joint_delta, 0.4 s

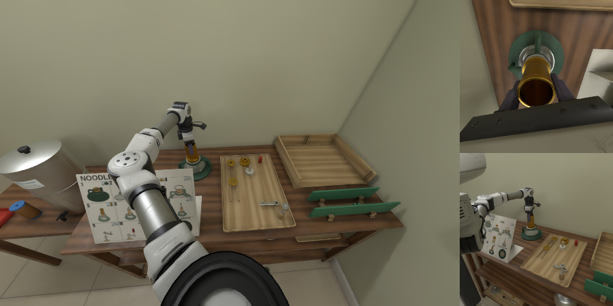R joints -44 92 95 60 86 87 59, 880 160 162, 0 0 -100, -97 -26 0, 58. Torso joints 668. Base. Camera 252 -6 704, 73 -5 -68, -7 -100 0

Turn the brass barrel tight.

R499495497504509499997495 B500500500
